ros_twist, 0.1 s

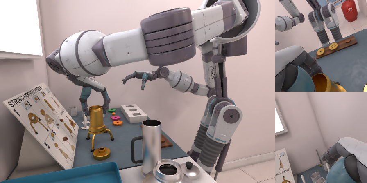R 474 -80 1029, 38 76 -53, 92 -25 30, 119, tips 21 -14 152, 30 130 154, 6 130 155. L 561 351 973, 0 -1 -100, 73 69 0, 53, tips 21 -21 153, 30 -95 155, 6 -93 155. Base. Camera 262 1010 1192, 16 -97 -19, -99 -17 -1

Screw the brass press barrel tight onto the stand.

right_twist: {linear: {x: 0.000, y: 0.000, z: 0.000}, angular: {x: 0.00, y: 0.00, z: 0.00}}
right_gripper: {position: 0.119}
right_thumb: {thumb_x: 0.000, thumb_y: 0.000, thumb_z: 0.000}
right_index: {index_x: 0.000, index_y: 0.000, index_z: 0.000}
right_middle: {middle_x: 0.000, middle_y: 0.000, middle_z: 0.000}
left_twist: {linear: {x: 0.000, y: 0.000, z: 0.000}, angular: {x: 0.01, y: 0.00, z: 1.87}}
left_gripper: {position: 0.054}
left_thumb: {thumb_x: 0.002, thumb_y: 0.014, thumb_z: 0.002}
left_index: {index_x: 0.000, index_y: -0.010, index_z: 0.001}
left_middle: {middle_x: 0.000, middle_y: 0.000, middle_z: 0.000}
cmd_vel: {linear: {x: 0.000, y: 0.000}, angular: {z: 0.00}}
